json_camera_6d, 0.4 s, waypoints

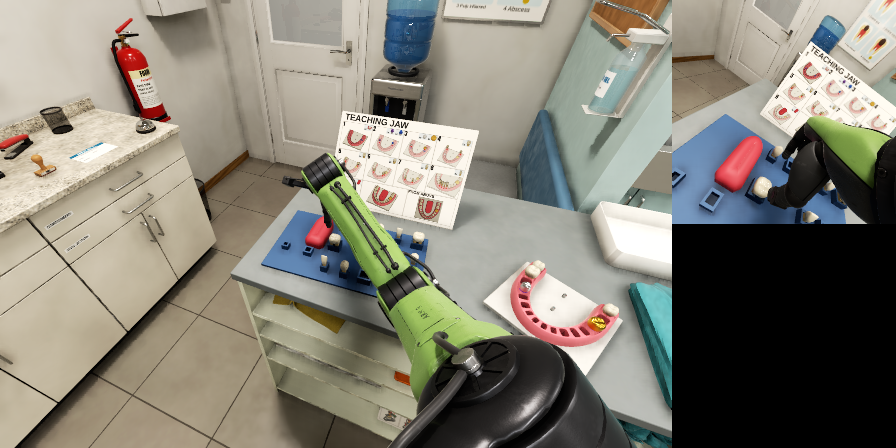R -8 -22 818, -1 74 67, 33 -63 70, 29, tips 15 16 124, 15 77 126, 6 43 74, -10 40 66. Base. Head -42 42. Camera 661, 0 -74 -67
{"arm": {"position": [-0.008, -0.022, 0.818], "rotation": [-0.945, -0.229, 0.235, 0.328, -0.631, 0.703], "gripper": 0.029, "thumb": [0.015, 0.016, 0.124], "index": [0.015, 0.077, 0.126], "middle": [0.006, 0.043, 0.074], "ring": [-0.010, 0.040, 0.066]}, "base": [0.000, 0.000, 0.000], "head": [-0.732, 0.732]}

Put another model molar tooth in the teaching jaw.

{"arm": {"position": [-0.001, 0.038, 0.873], "rotation": [-0.944, -0.247, 0.219, 0.328, -0.631, 0.703], "gripper": 0.029, "thumb": [0.016, 0.016, 0.124], "index": [0.015, 0.077, 0.126], "middle": [0.006, 0.044, 0.073], "ring": [-0.010, 0.040, 0.066]}, "base": [0.000, 0.000, 0.000], "head": [-0.732, 0.732]}
